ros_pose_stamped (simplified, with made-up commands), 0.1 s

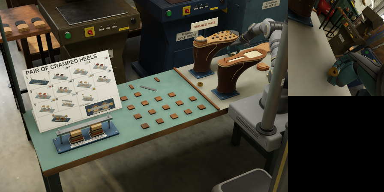R 607 -164 22, 0 0 -100, 85 52 0, 23, tips 13 20 104, 18 56 105, 4 56 105. Base. Camera -932 1154 1133, 74 -34 -59, -43 -90 -2
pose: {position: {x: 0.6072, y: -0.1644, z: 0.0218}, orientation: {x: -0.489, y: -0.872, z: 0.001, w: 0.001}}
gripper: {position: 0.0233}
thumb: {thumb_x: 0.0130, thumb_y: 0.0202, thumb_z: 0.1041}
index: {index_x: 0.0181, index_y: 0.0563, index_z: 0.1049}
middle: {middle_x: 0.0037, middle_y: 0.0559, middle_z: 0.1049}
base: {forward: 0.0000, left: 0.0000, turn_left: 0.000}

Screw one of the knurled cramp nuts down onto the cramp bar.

pose: {position: {x: 0.6047, y: -0.1648, z: 0.0652}, orientation: {x: -0.487, y: -0.873, z: -0.001, w: 0.002}}
gripper: {position: 0.0076}
thumb: {thumb_x: 0.0138, thumb_y: 0.0341, thumb_z: 0.1007}
index: {index_x: 0.0169, index_y: 0.0468, index_z: 0.1023}
middle: {middle_x: 0.0037, middle_y: 0.0514, middle_z: 0.1035}
base: {forward: 0.0000, left: -0.0002, turn_left: 0.000}
